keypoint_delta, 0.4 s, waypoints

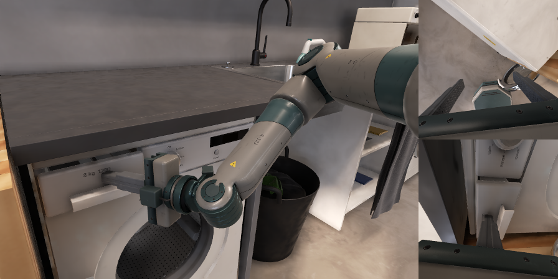R -199 306 511, -88 12 46, 6 99 -15, 0. L -394 92 35, 0 100 0, 15 0 99, 128. Camera 1101, 2 38 92, 100 -4 0

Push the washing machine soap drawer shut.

R483500511506494515506503513 L500500500500499500500500500
